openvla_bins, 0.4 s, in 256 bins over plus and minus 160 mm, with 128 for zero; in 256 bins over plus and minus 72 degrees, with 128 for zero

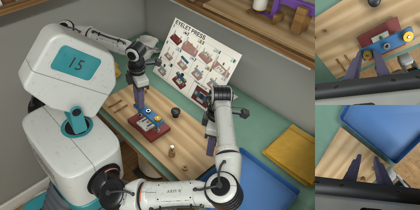R 196 156 1151, 0 72 69, -33 66 -68, 38. L -77 -10 1340, 1 72 69, 39 63 -67, 34. Base. Camera 1031, -1 -72 -69

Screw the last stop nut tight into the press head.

128 128 128 128 128 128 75 128 128 128 128 69 71 67 128 128 128
